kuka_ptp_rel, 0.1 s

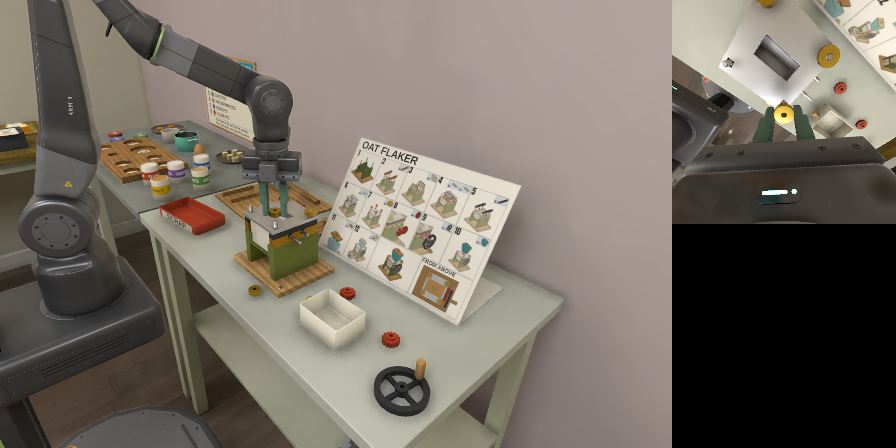R joints 20 20 98 -1 62 -64, 406 -200 1044, 0 -1 -100, 70 -71 1, 26. Torso joints 477. Base. Camera -20 -872 1431, 59 66 -47, 76 -65 2

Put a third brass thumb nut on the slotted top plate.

PTP_REL {A1 0.24, A2 0.09, A3 -0.02, A4 0.28, A5 -0.12, A6 -0.37}
GRIP(0.1)
